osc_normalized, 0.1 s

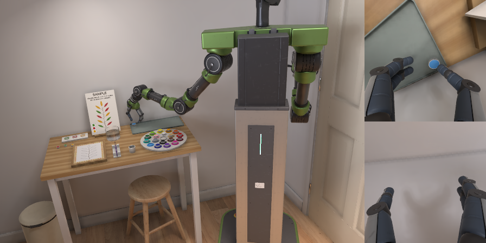R 618 -221 1156, 99 0 -13, 13 0 99, 126, tips 0 -75 146, 12 74 147, -12 74 147. L 348 838 859, 7 2 -100, 18 98 4, 48, tips 0 34 145, 12 -32 146, -12 -32 147. Base. Camera -1658 30 1746, 89 21 -40, 20 -98 -7

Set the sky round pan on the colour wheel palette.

[0.000, 0.000, 0.000, 0.000, 0.000, 0.000, -1.00, 0.000, 0.000, 0.000, 0.000, 0.000, 0.000, 0.000, 0.000, 0.000, 0.015, 0.021, -0.038, -0.001, -0.004, -0.006, 0.23, 0.000, 0.000, 0.000, 0.000, 0.000, 0.000, 0.000, 0.000, 0.000, 0.000, 0.000, 0.000]
